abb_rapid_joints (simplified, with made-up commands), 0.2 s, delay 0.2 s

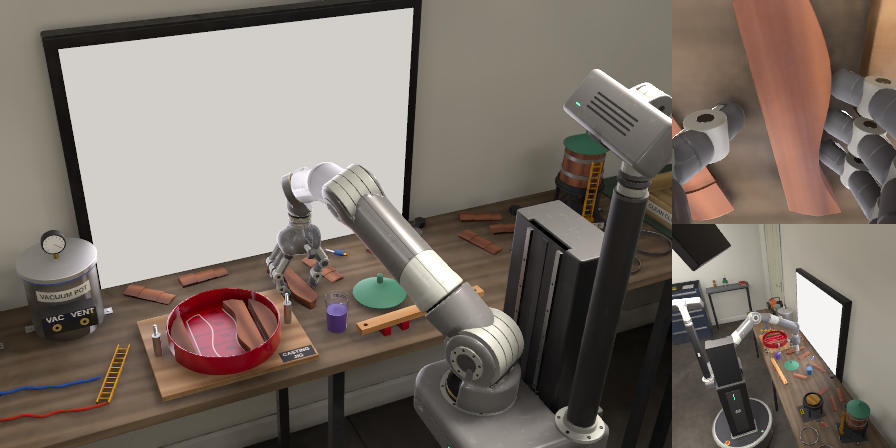R joints 62 54 -31 73 12 71 -114, 187 -663 25, 5 0 -100, 100 -7 5, 59, tips 0 -42 176, 30 40 178, 0 40 178, -30 40 178. Torso joints 680. Base. Camera 776 955 1226, -34 -79 -51, -92 39 1
MoveAbsJ [62.3,54.0,-30.7,73.1,11.5,71.4,-113.9], v10, fine, tool0;
g_MoveTo 58.7;
Set_thumb [0.0,-42.0,175.7];
Set_index [30.3,39.9,178.2];
Set_middle [0.0,40.0,178.1];
Set_ring [-30.3,40.2,178.0];
Set_torso [680.1];
Set_base [0.0,0.0,0.0];

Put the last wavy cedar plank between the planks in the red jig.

MoveAbsJ [62.3,54.0,-30.7,73.1,11.5,71.3,-113.9], v10, fine, tool0;
g_MoveTo 46.5;
Set_thumb [0.0,-33.0,175.7];
Set_index [30.3,31.0,178.2];
Set_middle [0.0,31.0,178.1];
Set_ring [-30.3,31.2,178.0];
